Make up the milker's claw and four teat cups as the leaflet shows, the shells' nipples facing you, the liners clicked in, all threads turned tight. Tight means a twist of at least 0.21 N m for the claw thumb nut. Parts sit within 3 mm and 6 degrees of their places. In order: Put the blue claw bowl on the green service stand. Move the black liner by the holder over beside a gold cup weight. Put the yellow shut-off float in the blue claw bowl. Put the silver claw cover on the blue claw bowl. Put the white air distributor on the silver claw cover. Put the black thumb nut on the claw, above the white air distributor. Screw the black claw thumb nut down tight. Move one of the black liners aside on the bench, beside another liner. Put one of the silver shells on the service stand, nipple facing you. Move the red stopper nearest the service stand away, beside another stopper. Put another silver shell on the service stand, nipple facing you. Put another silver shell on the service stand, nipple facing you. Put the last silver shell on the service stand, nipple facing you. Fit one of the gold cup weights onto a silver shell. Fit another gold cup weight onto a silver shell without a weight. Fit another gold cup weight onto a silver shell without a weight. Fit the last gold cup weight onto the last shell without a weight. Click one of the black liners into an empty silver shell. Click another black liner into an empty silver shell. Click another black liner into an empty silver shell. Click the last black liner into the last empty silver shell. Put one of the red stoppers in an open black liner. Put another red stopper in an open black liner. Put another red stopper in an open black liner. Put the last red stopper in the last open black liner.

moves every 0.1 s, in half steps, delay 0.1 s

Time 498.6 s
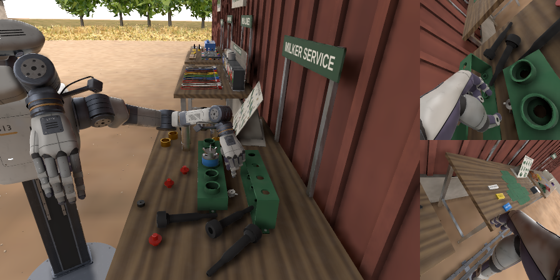C525 R429575364500600500552500415096t515488623i521606624m504606625r487607622l472604602e342542348 L522633463515599501476502597025t515481625i515425625m506456574r490459566l479461560e450609535

L508552488504524495500
L503536495502512496500
L501518498
hold
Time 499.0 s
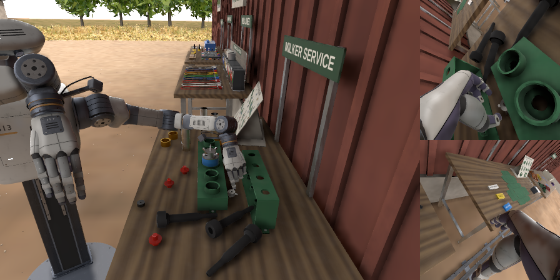C525 R429575364500600500552500415096t515488623i521606624m504606625r487607622l472604602e342542348 L523643461517598502492500600025t515481625i515425625m506456574r490459566l479461560e453608534

L500500500
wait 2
L500492500500502504500
L500482500499506511500
L500466500500512520500
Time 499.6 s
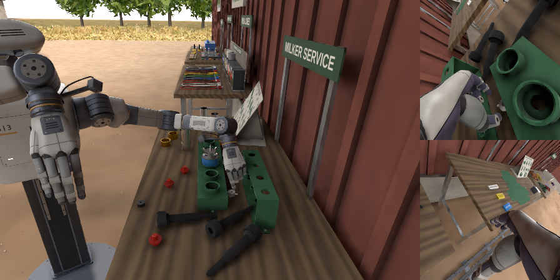C525 R429575364500600500552500415096t515488623i521606624m504606625r487607622l472604602e342542348 L523643461517599501492500600025t515481625i515425625m506456574r490459566l479461560e453608533

L500458500500516524500
L500468500500514520500
L500486500500510513500
L499496502
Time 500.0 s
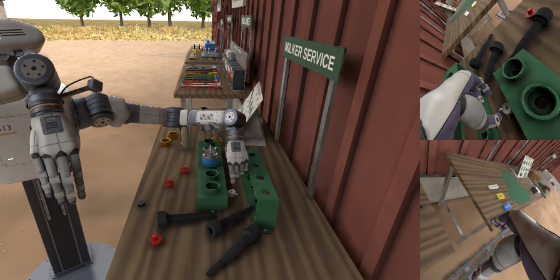C525 R429575364500600500552500415096t515488623i521606624m504606625r487607622l472604602e342542348 L522636461503600500502500600025t515481625i515425625m506456574r490459566l479461560e459602530

L500498500499502502500
L500500500
hold
hold
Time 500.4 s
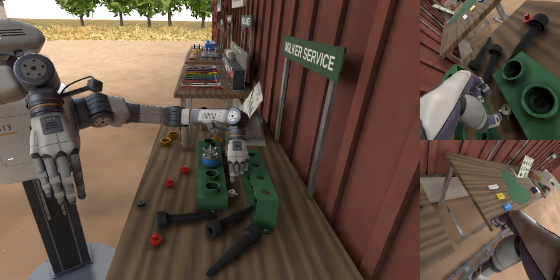C525 R429575364500600500552500415096t515488623i521606624m504606625r487607622l472604602e342542348 L522635461500600500504500600025t515481625i515425625m506456574r490459566l479461560e460601529

L500514500
L500530500
L500546500e496504503
L501556498e496504503
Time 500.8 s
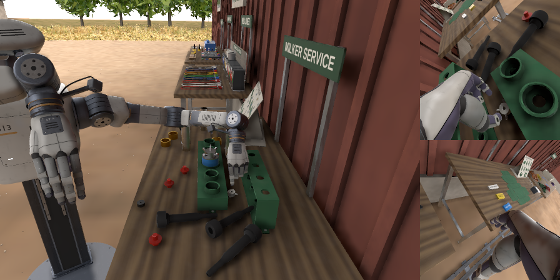C525 R429575364500600500552500415096t515488623i521606624m504606625r487607622l472604602e342542348 L522639461500600500504500600025t515481625i515425625m506456574r490459566l479461560e460602529

L500562500
L500558500
L500544500
L500530500
